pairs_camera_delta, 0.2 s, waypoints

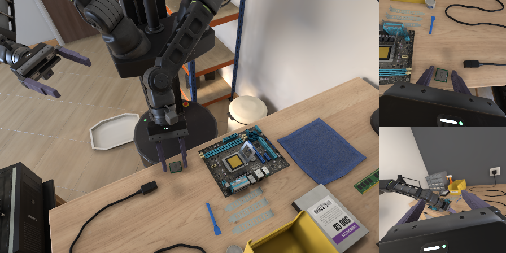R -307 -129 606, 90 35 -26, -44 77 -47, 110. L -45 117 721, 16 93 33, -98 19 -7, 52. Camera 656, -7 -62 -78

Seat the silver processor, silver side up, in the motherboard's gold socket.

R: position x=+0 y=+0 z=+0 rotation rx=-0.1 ry=+0.0 rz=+0.0 | L: position x=+0 y=+1 z=+3
